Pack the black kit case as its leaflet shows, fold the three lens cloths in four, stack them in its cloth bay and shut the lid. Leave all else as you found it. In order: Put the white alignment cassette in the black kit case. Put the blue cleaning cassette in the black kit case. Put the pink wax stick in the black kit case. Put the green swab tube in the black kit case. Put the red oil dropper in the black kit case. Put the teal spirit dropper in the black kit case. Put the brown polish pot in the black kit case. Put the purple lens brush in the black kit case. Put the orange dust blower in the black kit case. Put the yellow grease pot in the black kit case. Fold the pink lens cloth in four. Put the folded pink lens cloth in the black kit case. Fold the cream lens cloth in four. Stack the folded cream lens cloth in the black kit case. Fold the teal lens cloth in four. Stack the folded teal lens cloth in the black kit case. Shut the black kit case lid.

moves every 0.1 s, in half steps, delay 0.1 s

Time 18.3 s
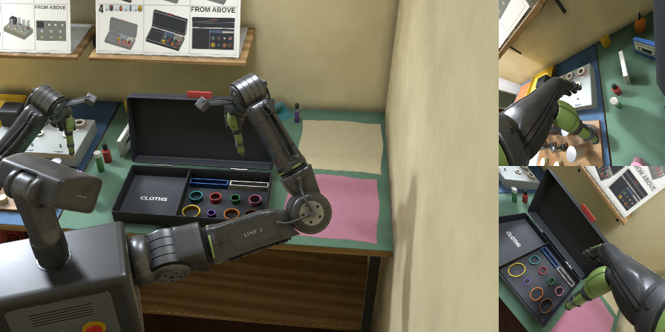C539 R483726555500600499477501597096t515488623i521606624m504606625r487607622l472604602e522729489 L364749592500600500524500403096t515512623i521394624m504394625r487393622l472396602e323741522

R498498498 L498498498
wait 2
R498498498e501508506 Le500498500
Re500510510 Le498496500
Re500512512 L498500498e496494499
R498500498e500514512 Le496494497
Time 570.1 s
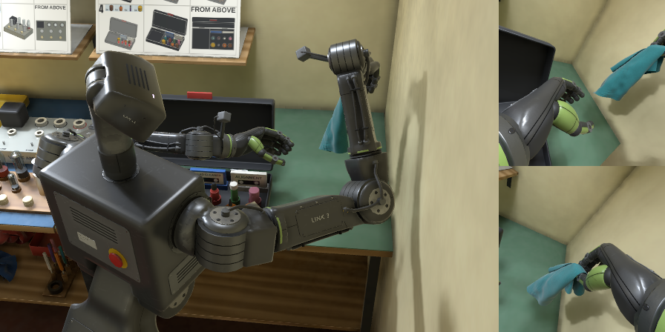C539 R553696556509598518541480589000t517546622i522557625m505555625r487552622l473553609e550709476 L513738554588538470468499405056t515488624i521417625m504418625r487417622l473415609e394737573

R496490499502522498500 L505506495496502487500
R496490499502522498500 L505506495496504487500
R496490499500524498500 L505506497498504489500e495514491
R494490499500524498500 L505504497498504489500
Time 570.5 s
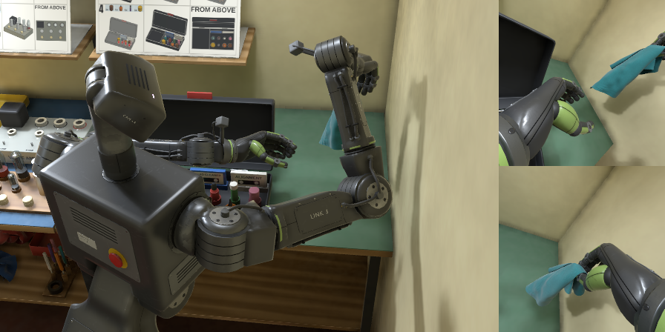C539 R553695556513598518555478581000t517546622i522558625m505555625r487552622l473553609e549708478 L515739553590529467466499406056t515488624i521417625m504418625r487417622l473415609e393742570

R494490499502522500500 L505506497496504489500
R496488499502522500500 L507506497496502489500
R496490499502522498500 L505506497496502489500
R496492499502520498500 L505504495498502489500
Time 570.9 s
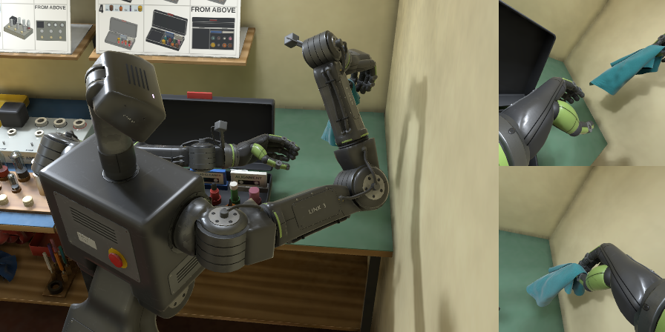C539 R553693556516597516568477570000t517546622i522558625m505555625r487552622l473553609e548705481 L516740553591521464463500407056t515488624i521417625m504418625r487417622l473415609e392746567

R496492499500516498500e497484508 L503504496497502491500
R496494497500512500500 L503502496499502494500
R496496497500508500500 L500500498
R498496498500506500500 L500500498498500498500
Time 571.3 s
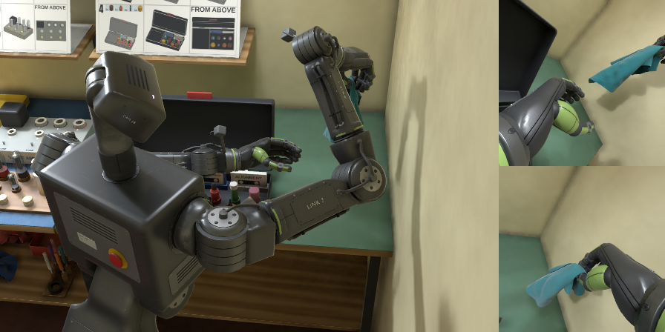C539 R552692556519597515576476561000t517546622i522558625m505555625r487552622l473553609e547703483 L517741552591515462461500408056t515488624i521417625m504418625r487417622l473415609e392750564

hold
hold
L498496500
hold
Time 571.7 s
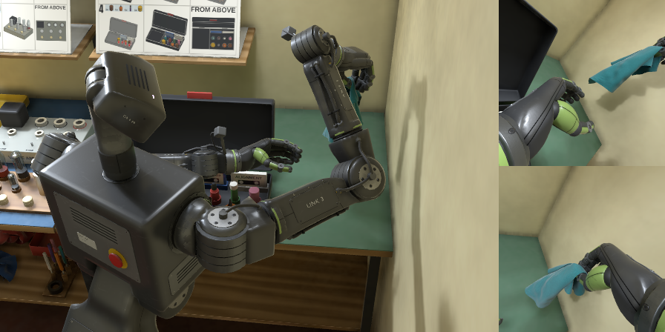C539 R552691556519597514577476559000t517546622i522558625m505555625r487552622l473553609e547702484 L518742552591514462461500408056t515488624i521417625m504418625r487417622l473415609e392750564

hold
hold
hold
hold
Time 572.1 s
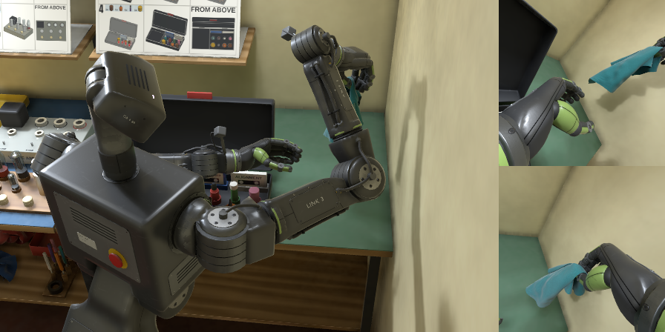C539 R552691556519597514577476559000t517546622i522558625m505555625r487552622l473553609e547702484 L518742552591514462461500408056t515488624i521417625m504418625r487417622l473415609e392750564

hold
hold
hold
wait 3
L502498502i500501500
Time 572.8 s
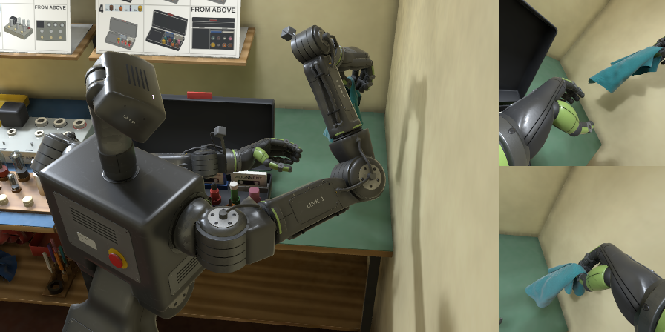C539 R552691556519597514577476559000t517546622i522558625m505555625r487552622l473553609e547702484 L518742552591514462461500408056t515488624i521417625m504418625r487417622l473415609e392750564

L505496507500498498500t500499500r500502500l500501500
L510494516501496496500t500495500i500503500m500501500e508498499
L512496524499496496500t500498500m500503500r500503500l500503500
L517494531499494496500t500494500i500503500m500502500
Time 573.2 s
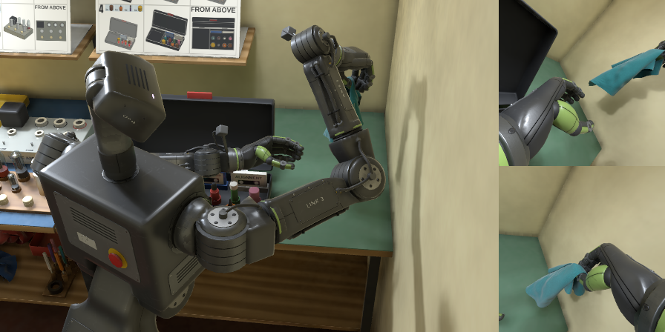C539 R552691556519597514577476559000t517546622i522558625m505555625r487552622l473553609e547702484 L519741555592512463463501407052t515486624i521419625m504418625r487419622l473416609e393750564

L521494534497492493500t500499500i500503500m500504500r500503500l500503500
L521494536497492493500t500495500i500503500m500501500
L521494536499492494500t500499500m500503500r500502500l500502500
L519492533499492494500t500496500i500502500m500501500
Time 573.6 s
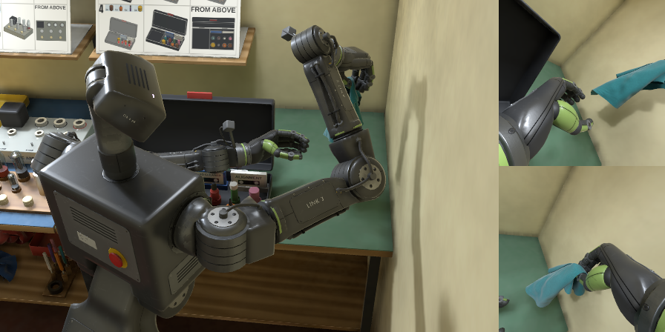C539 R552691556519597514577476559000t517546622i522558625m505555625r487552622l473553609e547702484 L524740563594508468468500405045t515482624i521423625m504421625r487422622l473419609e397752562

L516494527499492494500t500501500i501500500m500501500r500501500e521518481
L509496518499494496500i500501500m500501500l500501500e517516482
L504498511e512508490
R496496499 L501496506m500501500e507500497
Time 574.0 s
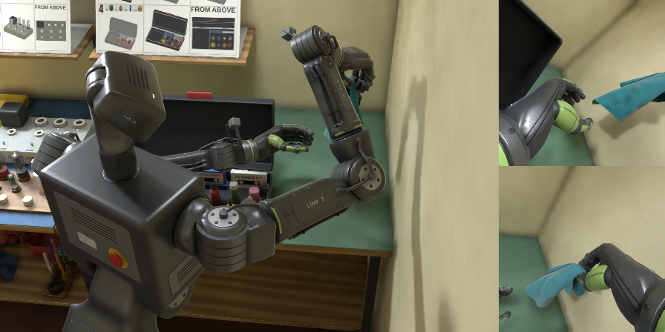C539 R553691556519597514577476559000t517546622i522558625m505555625r487552622l473553609e547702484 L528739568596504472472501404044t515482624i521424625m504423625r487422622l473421609e401755559

Le504500501
hold
L498496498
hold
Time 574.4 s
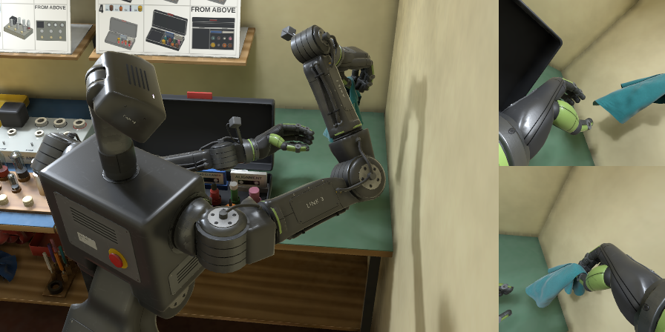C539 R552691556519597514577476559000t517546622i522558625m505555625r487552622l473553609e547702484 L528739569596504472472500404044t515483624i521424625m504423625r487423622l473421609e401755558

hold
hold
L498496498
hold
hold
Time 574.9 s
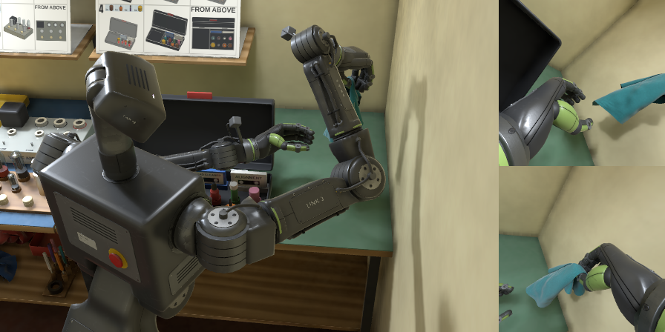C539 R552691556519597514577476559000t517546622i522558625m505555625r487552622l473553609e547702484 L528739569596504472472500404044t515483624i521424625m504423625r487423622l473421609e401755558

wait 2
L502498498
L506498499t500499500i500501500r500501500l500501500
L512498498500502498500m500501500
L521498497498504498500m500501500r500502500l500501500
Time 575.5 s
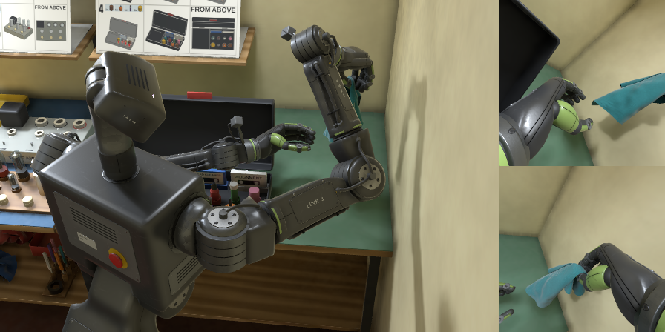C539 R552691556519597514577476559000t517546622i522558625m505555625r487552622l473553609e547702484 L529739569596504472472501404043t515482624i521425625m504423625r487423622l473422609e402755558

L527498498498506500500t500495500i500503500m500502500
L529496498500506500500t500499500i500501500m499500500l500501500
L529496498500504500500t500495499i500503500m500501500
L529498498500504500500t500501500i500499500m500501500r500501500l500501500
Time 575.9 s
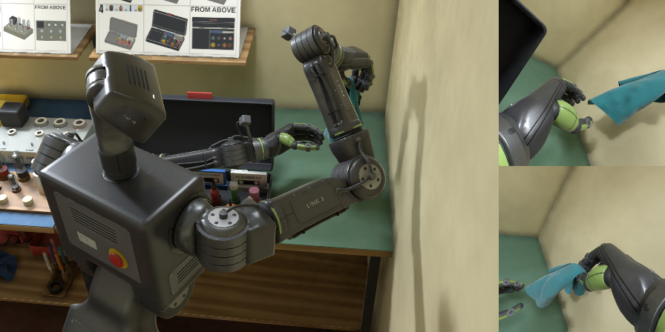C539 R552691556519597514577476559000t517546622i522558625m505555625r487552622l473553609e547702484 L535739568595503468468500405039t515480624i521427625m504425625r487424622l473422609e407753558

L526498500
L524496504500502500500i500499500m500501500l500501500
L522496503
L522496503t500499500
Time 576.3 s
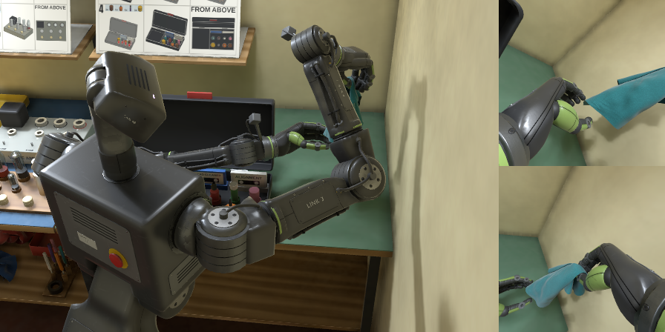C539 R552691556519597514577476559000t517546622i522558625m505555625r487552622l473553609e547702484 L542739569594503466466500406039t515480624i521426625m504426625r488425622l473423609e413751558

L522496503t500499500e524486500
L519496505r500501500l500501500
L515496504i500501500m500501500
L512492504t500499500m501500500r500502500l500501500
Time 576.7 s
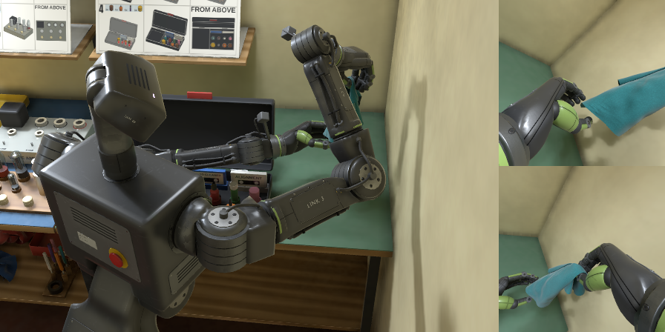C539 R552691556519597514577476559000t517546622i522558625m505555625r487552622l473553609e547702484 L547739570594503466466500406038t515479624i521426625m504426625r488426622l473424609e418749558

L508492503t500495499i500503500m500501500
L504494501t500499500i500501500
L500496500t500501500
L498496500
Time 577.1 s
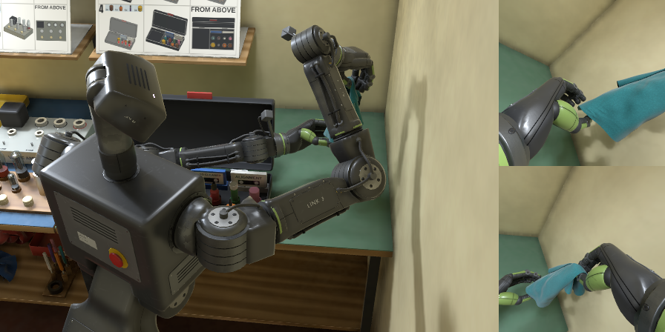C539 R552691556519597514577476559000t517546622i522558625m505555625r487552622l473553609e547702484 L549738570594503466466500406034t515477624i521428625m504427625r488427622l473425609e420748557

L498496500
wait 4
L496496499
hold
L496498501
hold
hold
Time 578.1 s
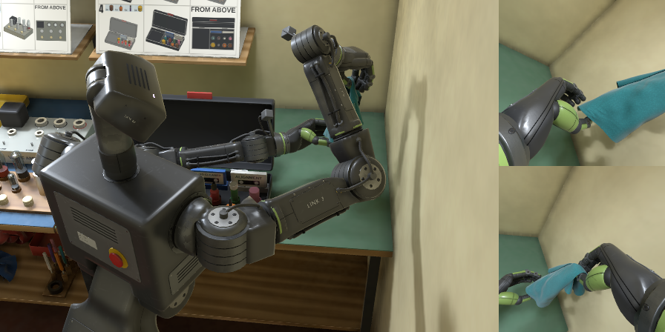C539 R552691556519597514577476559000t517546622i522558625m505555625r487552622l473553609e547702484 L549737571594503466466500406036t515479624i521428625m504427625r488427622l473425609e421748558

hold
L496496497t500498500i500501500r500502500l500503500
L494496497t500492499i500504500m500502500r500504500l500505500
L494496499t500498500i500501500m500501500
L494496499t500493499i500504499m500503500r500505500l500505500
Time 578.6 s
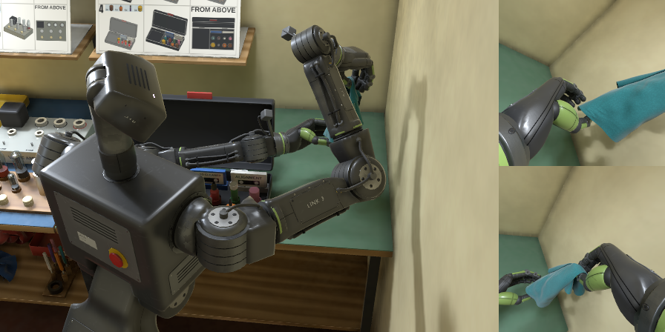C539 R552691556519597514577476559000t517546622i522558625m505555625r487552622l473553609e547702484 L548737571594503466466500406031t515475624i521430625m504428625r488430622l473428609e420748558

L494494497t500498500i500504500m500504500l500503500
L494494497m500505500r500504500l500504500
L494494499t500498500i500503500m500505500
L494496499t500498501i500503500m500505500
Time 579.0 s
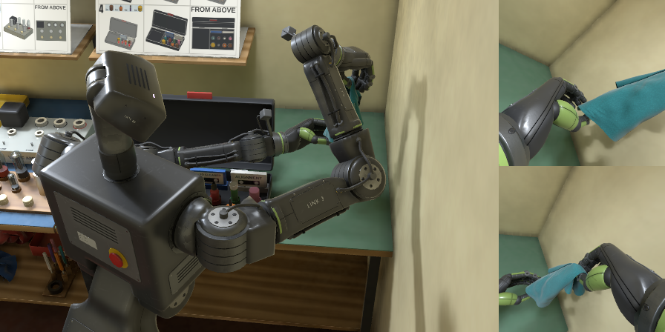C539 R552691556519597514577476559000t517546622i522558625m505555625r487552622l473553609e547702484 L548737570594503466466500406024t515472624i521434625m504433625r488435622l472433609e420748558

Lt500496500m500501500
L496498499t500499500m500502500
Lt500495499i500503500m500502500r500503500l500503500
Lt500498500m500503500
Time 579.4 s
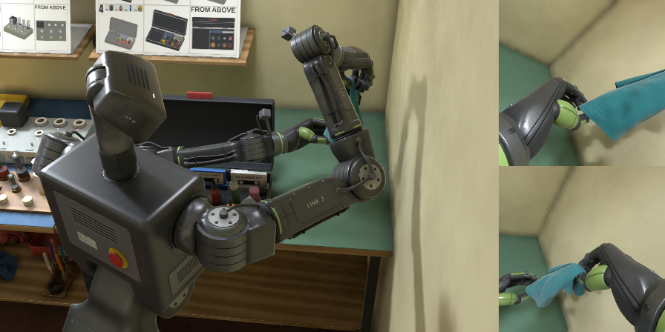C539 R552691556519597514577476559000t517546622i522558625m505555625r487552622l473553609e547702484 L547737570594503466466500406018t515469624i521436625m504436625r488436622l472434609e419748558

Lt500494498i500503499m500501499l500502500
Lt499501501i500501500m500501500
Lt500497499i500503499m500501499r500502500l500502500
Lt500500502i500502501m500503501
Lt500496499i500502500m500501500
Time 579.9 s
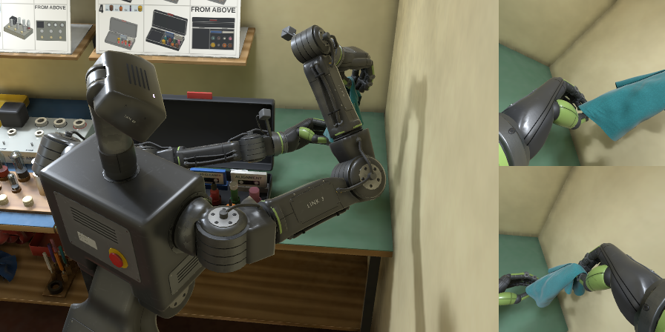C539 R552691556519597514577476559000t517546622i522558625m505555625r487552622l473553609e547702484 L547737570594503466466500406011t515465624i521440625m504438625r488439622l472437609e419748558

Lt500500501m500502501
Lt500495498i500503499m500501499r500503500l500503500
Lt500500501i500502500m500504500
Lt500495498i500502499m500501499
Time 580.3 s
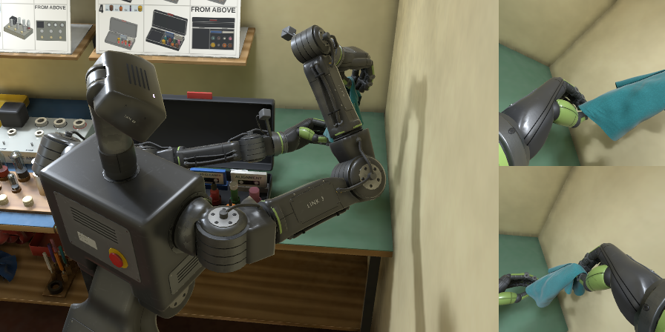C539 R552691556519597514577476559000t517546622i522558625m505555625r487552622l473553609e547702484 L547737570594503466466500406006t515462623i521443625m504441625r488441622l472440609e419748558

Lt501489496i500505498m500503499
Lt500499500i500499500m500499500r500504500l500504500
Lt500496499i500502500m500502500
Lt501489496i500507498m500503499
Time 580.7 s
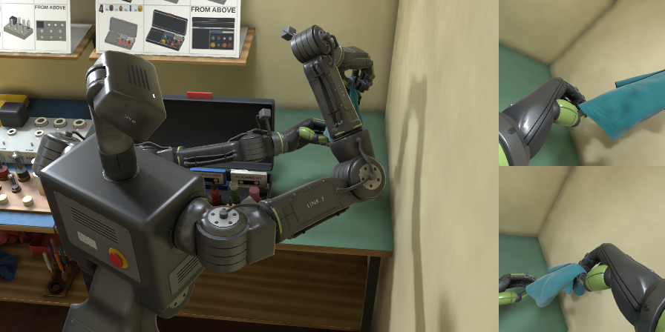C539 R552691556519597514577476559000t517546622i522558625m505555625r487552622l473553609e547702484 L547737570594503466466500406000t515459623i521444624m504443624r488445622l472443609e419748558

Lt502485493i500509497m500505498
Lt502485494r500501500l500501500
hold
hold
Li499510496m500502499r500501500l500501500
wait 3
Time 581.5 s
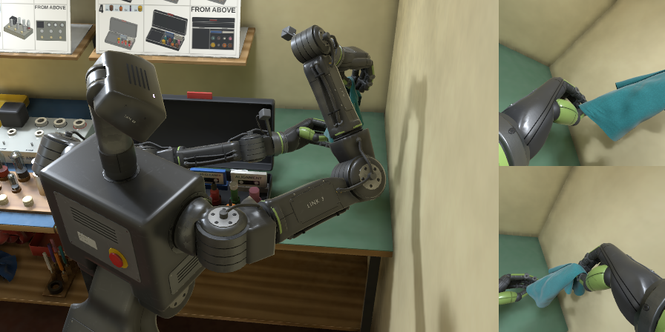C539 R552691556519597514577476559000t517546622i522558625m505555625r487552622l473553609e547702484 L547737570594503466466500406000t515456622i522444625m504446623r488448622l472446609e419748558

R498498498500498500500 L492494499502502502500
R500500498500496500500 L486490498503502505500
R503502496502492498500 L475482494504504511500
R505506495502490498500 L465478488507508517500
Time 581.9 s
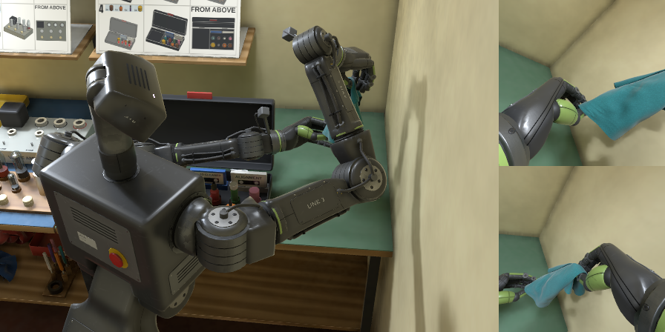C539 R553692556519597515576476560000t517546622i522558625m505555625r487552622l473553609e547702483 L546736570594506465465500406000t515456622i522444625m504446623r488448622l472446609e418746560

R509508493500486500500 L457472489511510520500
R511508494500484500500 L453472489510512524500
R511508492500486500500 L452470486510512524500
R509508491500486500500 L454470487512512524500e466398547
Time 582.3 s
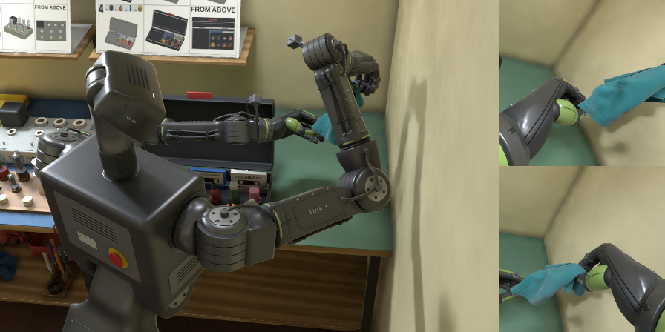C539 R555694555517597517569475568000t517546622i522558625m505555625r487552622l473553609e549705479 L536731568589523460459501409000t515456622i522444625m504446623r488448622l472446609e410732573

R507508493500488500500 L459470489512512524500
R507506495500490500500 L467468493512514524500
R505506495500492500500 L475468494515516523500
R503506494500496500500 L480468497515516521500t502487494
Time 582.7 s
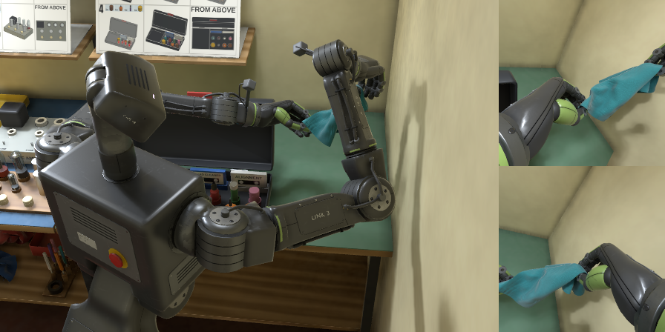C539 R557696554516597518563476574000t517546622i522557625m505555625r487552622l473553609e551708476 L528726565579542455451501413000t515455622i522444625m504446623r488448622l472446609e404711581

R501506494500496500500 L484468497515514519500
R501506496498496500500 L486466498517514519500
R503506496498496502500 L486466498517516521500
R503506496500496502500 L486466498515516521500e507404483
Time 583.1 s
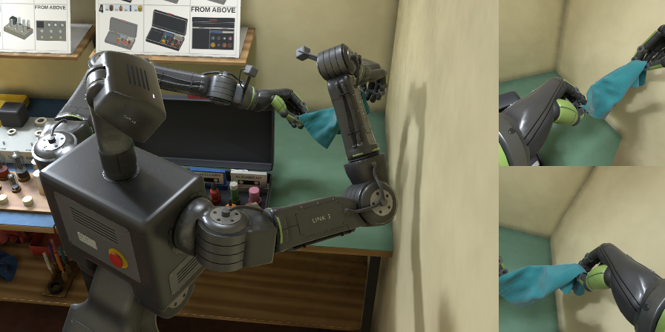C539 R558698553515597518561477576000t517546622i522557625m505555625r487552622l473553609e551710474 L525720565567558454441503419000t515455622i522444625m504446623r488448622l472446609e403691581

R503506494500494500500 L486466498515514519500e507416479
R501506494 L486468498515514519500
R501508494500496500500 L485468496515516521500
R501506496500494502500 L486468496517516521500
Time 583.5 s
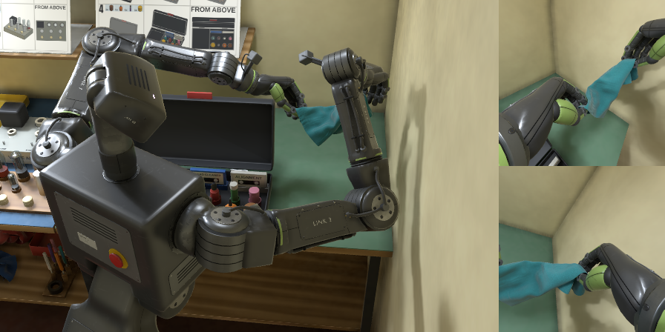C539 R559700552514597518559477578000t517546622i522557625m505555625r487552622l473553609e552711472 L522714565553572455432503426000t515455622i522444625m504446623r488448622l472446609e404674578

R503506496 L489468494517516519500
R503506496498496500500 L489470494517516519500
R501506496498496500500 L493470495518516517500
R499506496500496500500 L499472496518516513500
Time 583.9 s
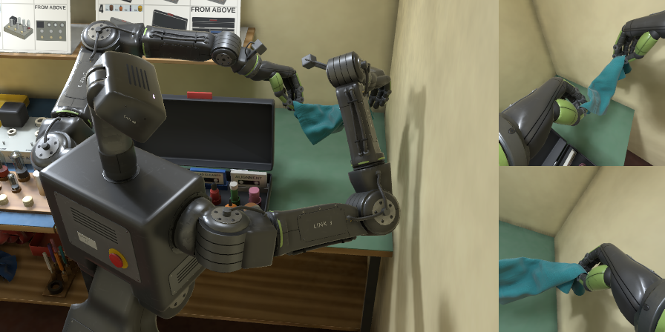C539 R560702552512598518556478580000t517546622i522557625m505555625r487552622l473553609e552712470 L519708565536584459424501435000t515455622i522444625m504446623r488448622l472446609e406668575

R499508496500496500500 L505474497520516511500
R497510495498496502500 L509476497523516510500
R495510495 L509476495523516508500
R493512495498498502500 L509476497523516508500
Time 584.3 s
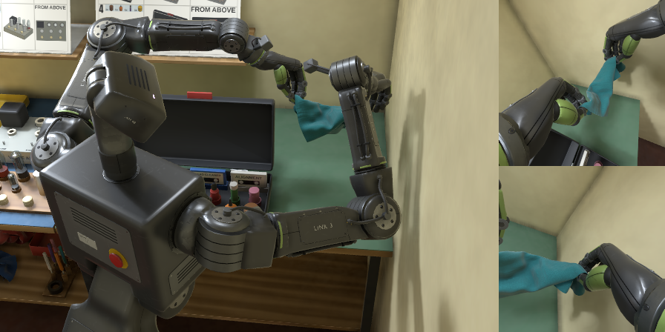C539 R560704551511598517554480582000t517546622i522557625m505555625r487552622l473553609e553714469 L520703564524592470417504445000t515455622i522444625m504446623r488448622l472446609e411665572

R490512496 L509476497523516508500e527480480
R492512497498498500500 L509476495523516510500
R493512495498498500500 L509476497523516510500
R493512495498498502500 L509476497521516507500
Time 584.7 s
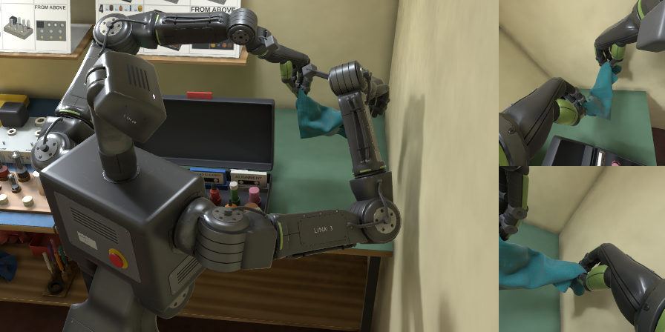C539 R559707550510598516553481583000t517546621i522557625m505555625r487552622l473553609e553716468 L522698564515597483410506456000t515455622i522444625m504446623r488448622l472446609e416661568

R492510497498498502500 L509476497521516507500
R492510497 L507476495523516508500
R492512497498498500500 L507478495523516510500
R492512497498498502500 L507478497523516510500
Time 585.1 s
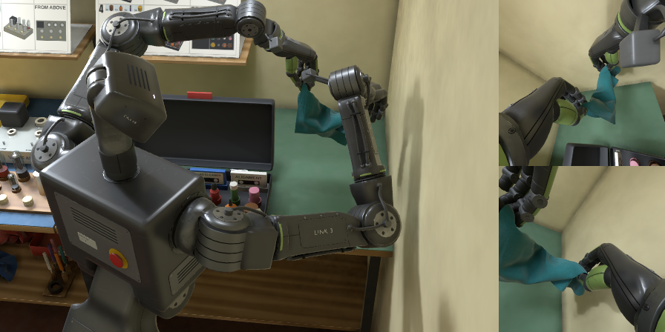C539 R558710549509598515552483584000t517546621i522557625m505555625r487552622l473553609e553717466 L525694564508600498405507469000t515455622i522444625m504446623r488448622l472446609e421659564

R492512497498498502500 L509478497523516508500
R494512497 L509476497523516508500
R492512497500496500500 L507476497523516508500
R492510497498496502500 L507478495521516509500
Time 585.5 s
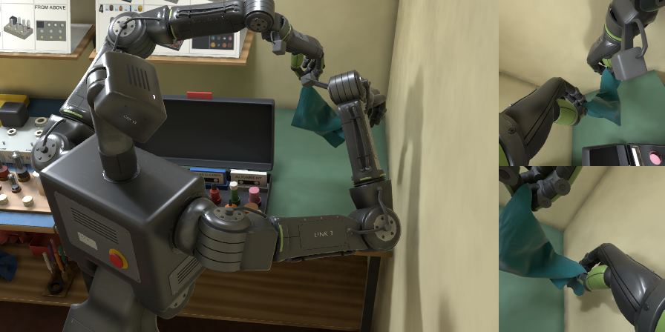C539 R557714549508599514551484585000t517546621i522557625m505555625r487552622l473553609e553719465 L527689564501599515402504481000t515455622i522444625m504446623r488448622l472446609e427656560

R492508497 L505480495519514507500
R494508497 L505482497517512507500
R494506497 L502488498514508504500
R494502497500498500500 L500492498508504503500
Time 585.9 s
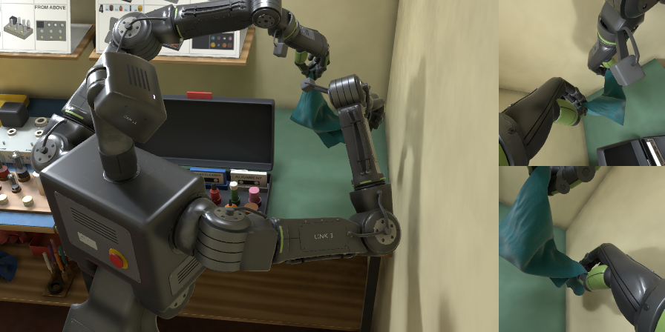C539 R557716548507599513550486586000t517546621i522557625m505555625r487552622l473553609e552721464 L529686564498596528400500491000t515455622i522444625m504446623r488448622l472446609e431655555

R496498499 L498496500504502501500
L496496499
hold
hold
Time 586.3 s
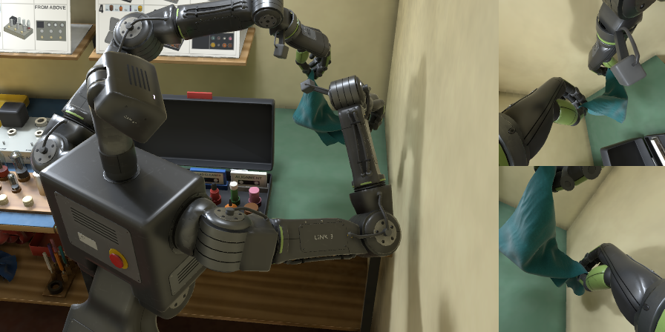C539 R556716548507599513549486586000t516546621i522557625m505555625r487552622l473553609e552721464 L529685564498595531400500493000t515455621i522444625m504446623r488448622l472446609e432654554

hold
hold
hold
Rt501516493i499486495m500495498
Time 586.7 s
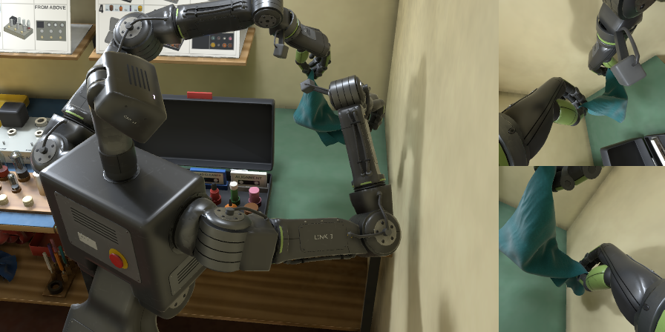C539 R556716548507599513549486586000t516546621i522557625m505555625r487552622l473553609e552721464 L529685564498595531400500493000t515455621i522444625m504446623r488448622l472446609e432654554

Rt503524487i498482492m500493496
hold
Rt501517492i498486494m500495497r500501500l500502500
Rt500500499i500495498m500501500r500505500l500505500
Rt500489503i501501500m500505501r500508500l499508500
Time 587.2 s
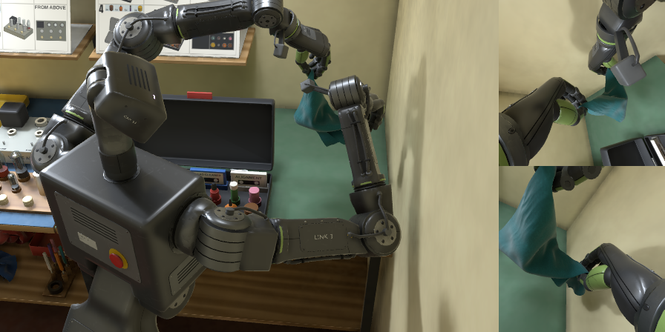C539 R556716548507599513549486586000t516546621i520558625m504555624r487552622l473554609e552721464 L529685564498595531400500493000t515455621i522444625m504446623r488448622l472446609e432654554

Rt499484503i501504500m500508501r500508500l499508500
Rt500484503i501506500r500507500l500506500
R496498499t500491501i500506500m500505500r500505500l500506500
Rt500496500i500504500m500503500r500504500
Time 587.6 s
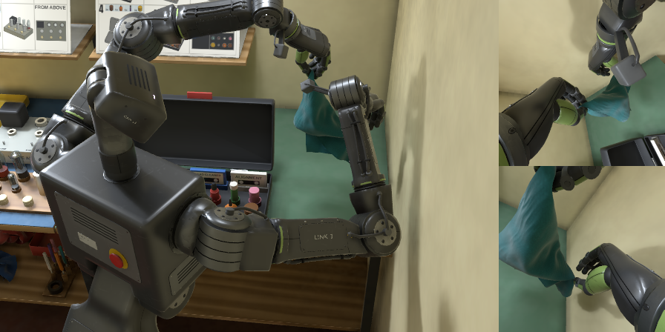C539 R556716548507599513549486586016t515531624i521562625m504562625r487562622l472563609e552721464 L529685564498595531400500493000t515455621i522444625m504446623r488448622l472446609e432654554

R496498499498502500500t500496500i500505500m500505500r500505500l500506500 L496498499
Rt500497500
R498498500t500495500i500505500m500505500r500506500l500505500
R497500495502502502500t500496500i500504500m500504500l500504500
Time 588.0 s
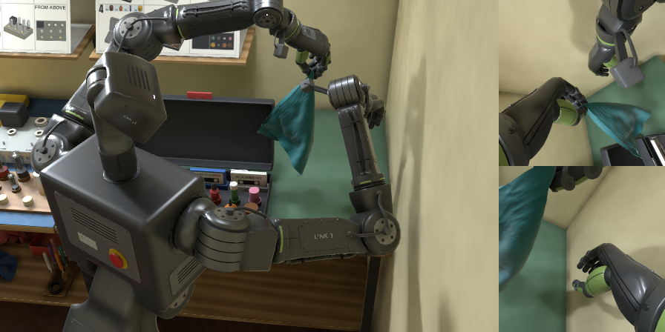C539 R556717548507599512550486586026t515527624i521567625m504567625r487567622l472569609e552721464 L529685564498595531400500493000t515455621i522444625m504446623r488448622l472446609e432654554

R498502489503502505500t500495500i500505500m500505500r500505500l500505500
R497504481507504509500t500495500i500505500m500505500r500505500l500505500
R496506477508508513500t500495500i500505500m500505500r500505500l500505500
R492510474510510516500t500495500i500504500m500505500r500505500l500505500
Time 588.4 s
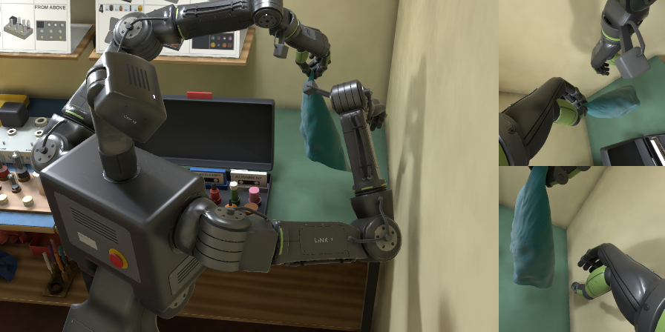C539 R556718545502599515553486584037t515521624i521573625m504573625r487574622l472575610e553722462 L529685564498595531400500493000t515455621i522444625m504446623r488448622l472446609e432654554

R489514478512510516500t500496500i500503500
R485518481513510518500
R480522485515510519500
R480522487517512519500
